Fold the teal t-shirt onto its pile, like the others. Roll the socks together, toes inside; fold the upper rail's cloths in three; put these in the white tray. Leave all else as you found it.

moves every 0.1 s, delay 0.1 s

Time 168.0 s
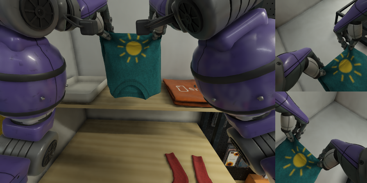C522 R511493345496554584482417552001t514538624i521553627m503555626r487547622e563548297 L478493347513553584477583450002t517463625i522446627m504446624r487452622e438557301 E503522

L500503507 B547500500
B537500500
B521500500
hold
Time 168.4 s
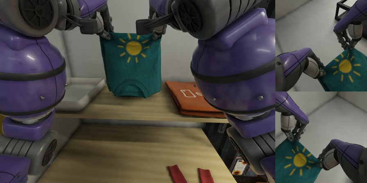C522 R511494345496555584482417553001t514538624i521553627m503555626r487547622e563547295 L478494347513555583477583449002t517463625i522446627m504446624r487452622e438556299 E503522

hold
hold
hold
hold
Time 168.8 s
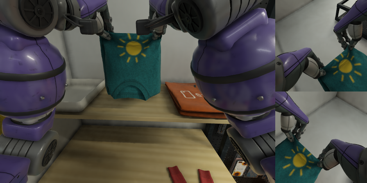C522 R511493345496554584482417553001t514538624i521554627m503555626r487547622e563548297 L478493347513554583477583449002t517463625i522446627m504446624r487452622e438556301 E503522

hold
hold
hold
hold
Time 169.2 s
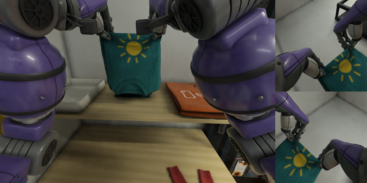C522 R511494345496554584482417553001t514538624i521553627m503555626r487547622e563548297 L478494347513554583477583449002t517463625i522446627m504446624r487452622e438556301 E503522

hold
hold
hold
hold
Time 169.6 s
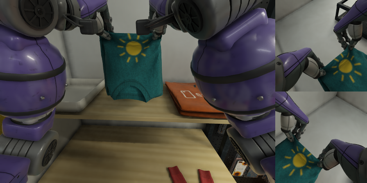C522 R511494345496554584482417553001t514538624i521553627m503555626r487547622e563548297 L478494347513554583477583449002t517463625i522446627m504446624r487452622e438556301 E503522

hold
hold
hold
hold
